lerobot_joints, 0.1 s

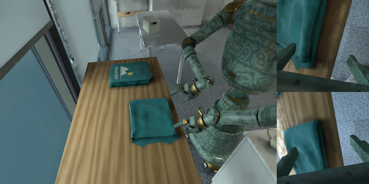R joints 63 9 -108 88 65 -118 63, 443 -77 871, 55 -39 -74, -75 15 -64, 110. L joints 67 32 -116 81 13 -24 15, 520 127 823, 55 -39 -74, -76 15 -64, 110. Torso joints 427. Base. Camera 902 560 1617, -20 -71 -68, -95 31 -4
{"right_j1.pos": 63.0, "right_j2.pos": 8.5, "right_j3.pos": -108.3, "right_j4.pos": 88.3, "right_j5.pos": 64.6, "right_j6.pos": -118.2, "right_j7.pos": 62.6, "right_grip.pos": 100, "left_j1.pos": 67.5, "left_j2.pos": 31.8, "left_j3.pos": -116.4, "left_j4.pos": 81.5, "left_j5.pos": 13.3, "left_j6.pos": -24.3, "left_j7.pos": 15.2, "left_grip.pos": 100, "t1.pos": 427.5, "forward.pos": 0.0, "left.pos": 0.0, "turn_left.pos": 0.0}

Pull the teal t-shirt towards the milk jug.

{"right_j1.pos": 62.7, "right_j2.pos": 8.1, "right_j3.pos": -108.7, "right_j4.pos": 86.1, "right_j5.pos": 63.0, "right_j6.pos": -115.5, "right_j7.pos": 60.7, "right_grip.pos": 100, "left_j1.pos": 67.4, "left_j2.pos": 31.7, "left_j3.pos": -116.4, "left_j4.pos": 81.3, "left_j5.pos": 13.3, "left_j6.pos": -24.1, "left_j7.pos": 15.2, "left_grip.pos": 100, "t1.pos": 427.4, "forward.pos": 0.1, "left.pos": 0.0, "turn_left.pos": 0.0}
